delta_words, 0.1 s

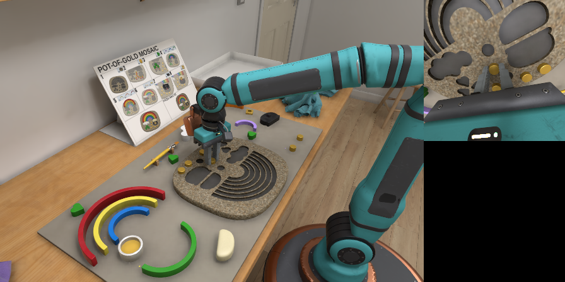R 14 601 775, 0 100 -1, -75 -1 -66, 21. Camera 645, 1 57 82, 100 -2 0

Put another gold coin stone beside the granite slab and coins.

R down 1 tipaway 0 close 21
